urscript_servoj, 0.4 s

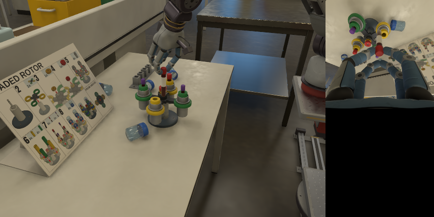R joints -41 39 69 -23 66 -10, 875 391 255, 32 -20 -93, 51 86 0, 14, tips 19 -16 146, 18 14 146, -18 6 147, -18 -5 147. Torso joints 385. Base. Camera 615 1180 601, 26 -81 -52, -95 -30 0
servoj([-0.7197, 0.6829, 1.2106, -0.4057, 1.1560, -0.1739])
rq_move(226)
set_thumb([0.019, -0.016, 0.146])
set_index([0.018, 0.014, 0.146])
set_middle([-0.018, 0.006, 0.147])
set_ring([-0.018, -0.005, 0.147])
set_torso([0.385])
set_base([0.000, 0.000, 0.0000])

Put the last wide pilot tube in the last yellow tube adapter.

servoj([-0.7053, 0.7284, 1.1373, -0.3996, 1.1761, -0.1996])
rq_move(255)
set_thumb([0.019, -0.008, 0.143])
set_index([0.018, 0.002, 0.141])
set_middle([-0.018, -0.009, 0.140])
set_ring([-0.018, 0.010, 0.139])
set_base([0.000, 0.000, 0.0001])
